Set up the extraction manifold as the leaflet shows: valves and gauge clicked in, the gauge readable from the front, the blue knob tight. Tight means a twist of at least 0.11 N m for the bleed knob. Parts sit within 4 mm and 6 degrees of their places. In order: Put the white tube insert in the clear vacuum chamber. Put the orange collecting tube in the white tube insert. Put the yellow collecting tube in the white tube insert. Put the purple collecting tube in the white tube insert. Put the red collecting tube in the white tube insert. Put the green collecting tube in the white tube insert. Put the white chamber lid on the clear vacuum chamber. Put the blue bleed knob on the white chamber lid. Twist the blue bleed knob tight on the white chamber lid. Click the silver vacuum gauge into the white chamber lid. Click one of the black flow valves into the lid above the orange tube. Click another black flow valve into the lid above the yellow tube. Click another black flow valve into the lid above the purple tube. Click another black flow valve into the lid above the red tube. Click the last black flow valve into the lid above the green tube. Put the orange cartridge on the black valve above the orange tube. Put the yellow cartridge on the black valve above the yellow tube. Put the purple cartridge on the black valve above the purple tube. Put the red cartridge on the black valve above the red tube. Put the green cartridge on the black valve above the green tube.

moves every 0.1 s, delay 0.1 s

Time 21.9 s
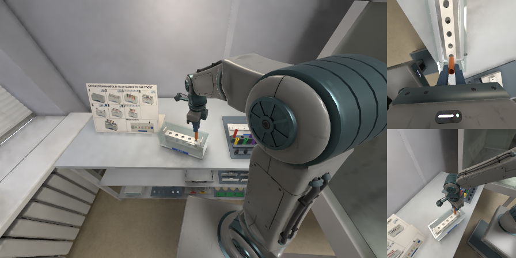C548 R510616356501600500536500593015e536524280

R500521500
R500528500
R500531500
R501530500
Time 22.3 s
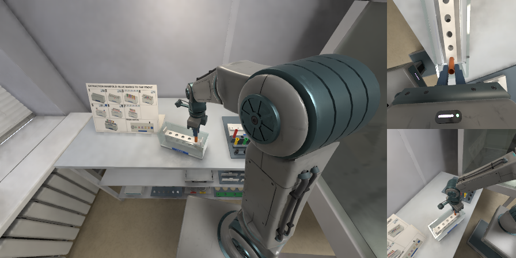C548 R510625356500600500536500593015e533525283

R501523500
R500515499
R500507500
hold
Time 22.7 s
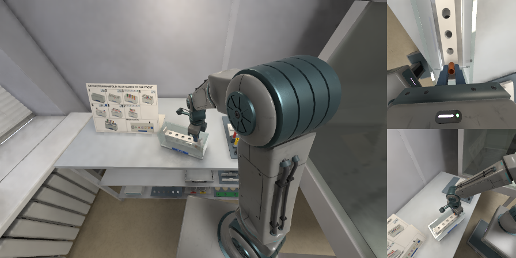C548 R510635356500600500536500593015e531527287

hold
hold
R500499499500500500514
hold
hold
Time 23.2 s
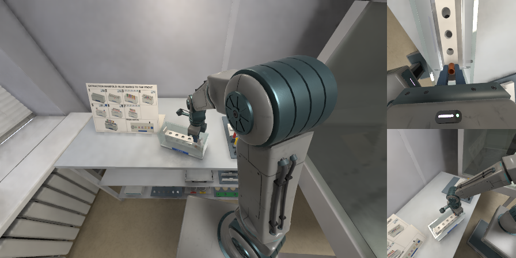C548 R510635356500600500536500593015e530527287

hold
R500493501
R500480501
R508469501
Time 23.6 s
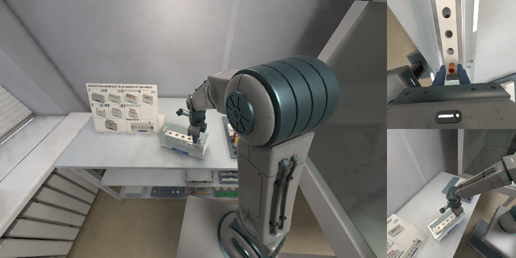C548 R510635356500600500536500593029e531527287

R521465503500499500500
R538471506500497500500
R553482508500494500500
R562494509500493499500
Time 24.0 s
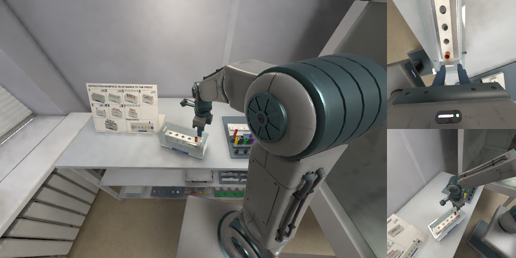C548 R518622358500600500534500594029e537524281

R566501509500493499500
R566504510500493500505
R566504510500493500500
R566504510500493499500
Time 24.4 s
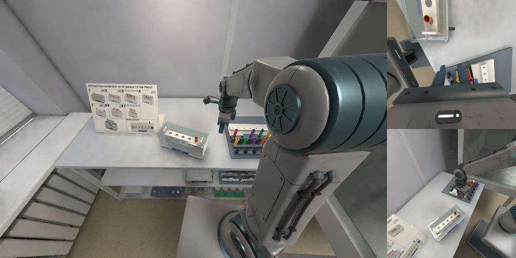C548 R544621361500600500524500597031e542524282

R566505509500493499500e505506521
R566505509500493500500
R566505509500494500500
R566505509500494499500
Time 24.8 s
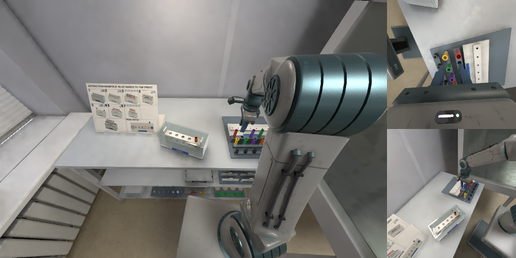C548 R571623365500600500515500599034e545526290

R566506510500493499500
R563506509500492500500
R560508508500493500500
R548509507500495500500
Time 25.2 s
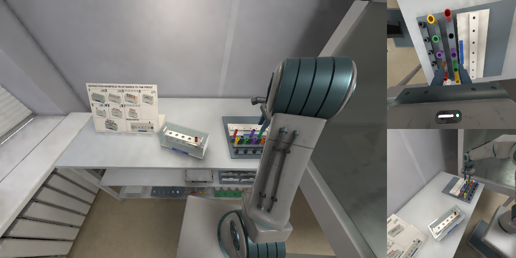C548 R598625369500600500505500600034e553531303

R532510505
R517508503501499499500
hold
R501501500
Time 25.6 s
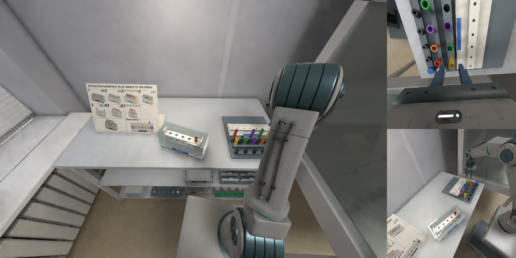C548 R613629371500600500500500600034e559536310

hold
hold
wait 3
R500509499
R500518499
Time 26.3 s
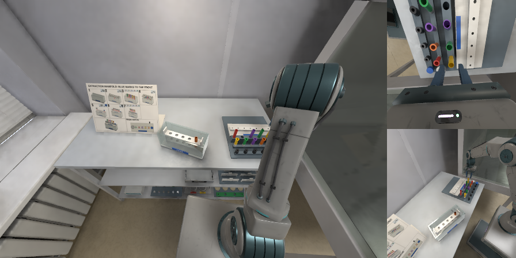C548 R613629371500600500500500600034e559536310

R500521500499500500500
R500516500
R500509499
R500504499
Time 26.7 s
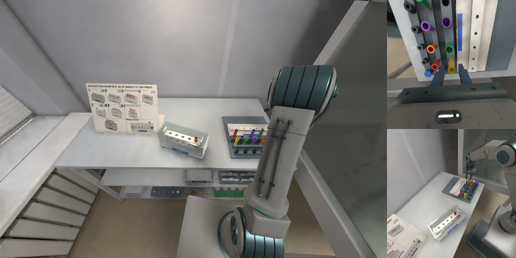C548 R613636371500600500500500600034e560538313

hold
R500500500500500500466
hold
R500499500
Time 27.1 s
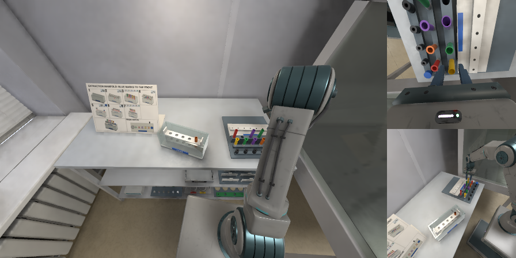C548 R613637371500600500500500600025e560539313

hold
hold
hold
R500486500
R500470500
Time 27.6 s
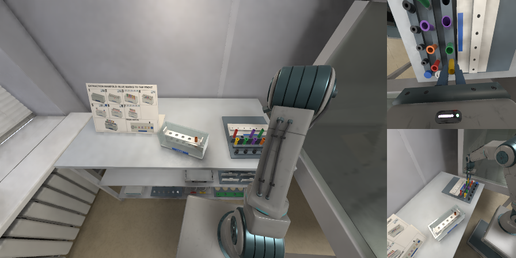C548 R613637371500600499500501600015e560539313

R500454500
R498447500
R489447500
R476453498
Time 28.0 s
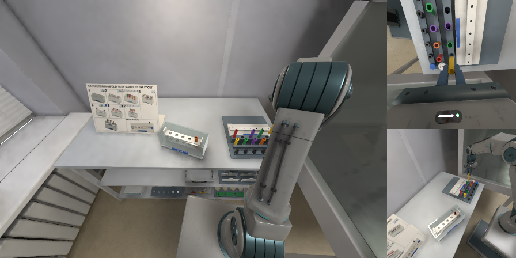C548 R613618370500600500500500600015e559535307

R458466496500503500500
R443477494500506500500
R434487493500508500500
R431493493500507501500
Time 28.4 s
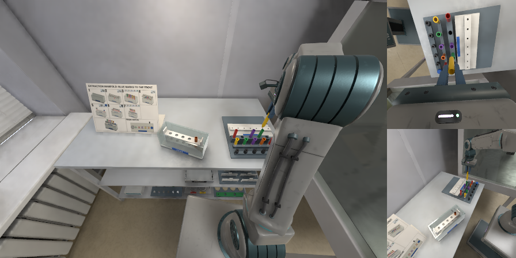C548 R594605369501600500506500600015e552528296

R431496493500507501500
R431496493500506500500
R431496493499506500500
R431497493499506501500
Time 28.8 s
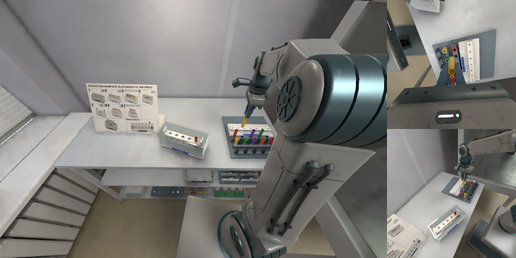C548 R565603366501600500515500599015e547524284

R431497493500507501500
R431497493500507501500
R430496493500506500500
R431497493500506500500
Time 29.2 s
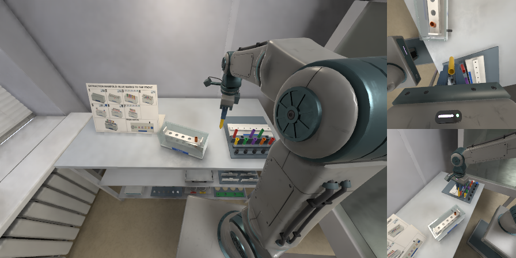C548 R537601363500600500525500597015e543523279

R431501493500507501500
R434507493500508501500
R444518494500506501500
R458528495
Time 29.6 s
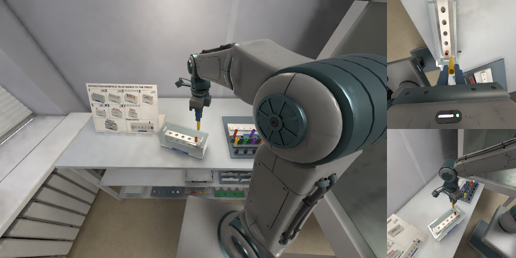C548 R509603361501600500534500594015e538524280

R477530497
R492525499
R500514500
hold
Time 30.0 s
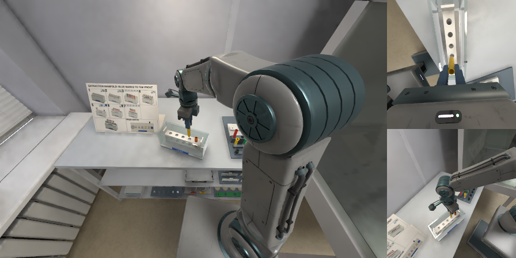C548 R501614359500600500535500594015e533526284

hold
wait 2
R501505500
R500511501500501499500
R500514501
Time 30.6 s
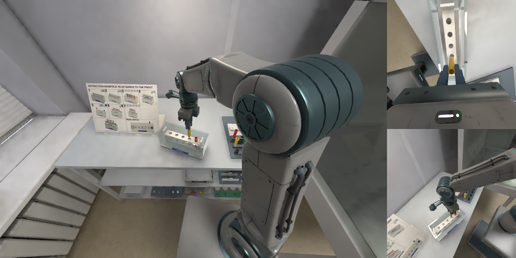C548 R501615360500600500535500594015e533526284

R500515500500500500500
R501521499
R501529500
R500532500
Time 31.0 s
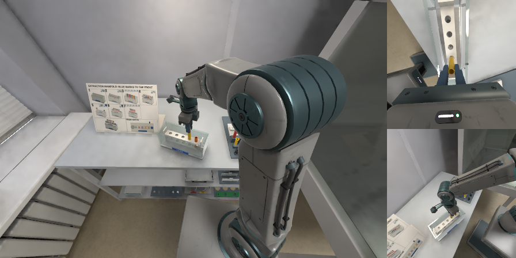C548 R501622360500600500536500593015e531527287

R500530500e489506509
R500523499
R500515500
R500507500
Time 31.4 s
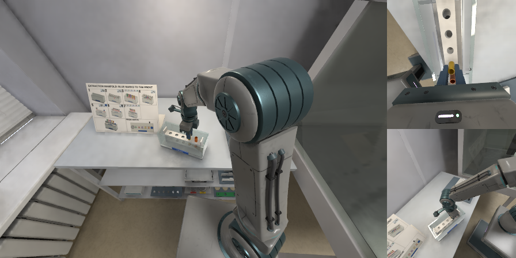C548 R501634360500600500536500593015e527529291

hold
hold
R500500500500500500514
R500500500500500500513
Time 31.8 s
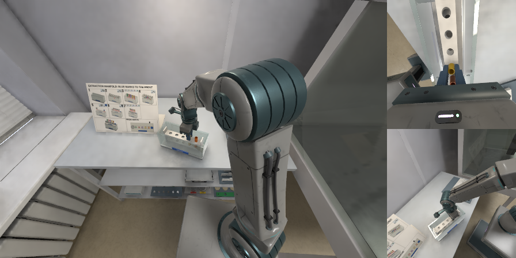C548 R501636360500600500536500593015e526529291

hold
hold
R501498500
R501487500
